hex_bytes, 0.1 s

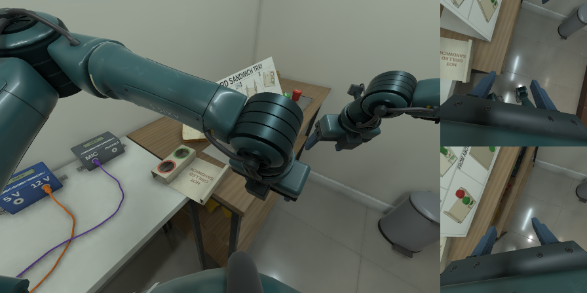R 290 311 373, 3 90 43, 100 0 -6, 74. L 99 291 222, 25 90 35, 83 -1 -57, 74. Base. Head 6 40. Camera 445, 0 64 77, 100 0 0

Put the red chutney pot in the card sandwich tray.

80080080080080080052D80080080080080080054584F74B833800800
